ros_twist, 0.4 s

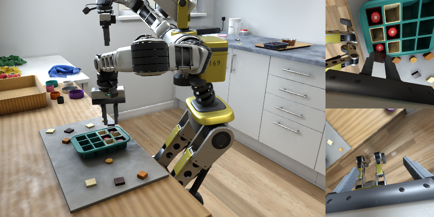R 353 -196 297, 0 0 -100, 0 -100 0, 110. L 346 200 75, 0 0 -100, 100 1 0, 26. Base. Camera 298 1092 480, -14 -91 -38, -99 16 -1

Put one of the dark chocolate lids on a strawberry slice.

right_twist: {linear: {x: 0.000, y: 0.000, z: 0.000}, angular: {x: 0.00, y: 0.00, z: 0.00}}
right_gripper: {position: 0.110}
left_twist: {linear: {x: -0.057, y: 0.150, z: -0.009}, angular: {x: 0.00, y: -0.02, z: 0.62}}
left_gripper: {position: 0.024}
cmd_vel: {linear: {x: 0.000, y: 0.000}, angular: {z: 0.000}}
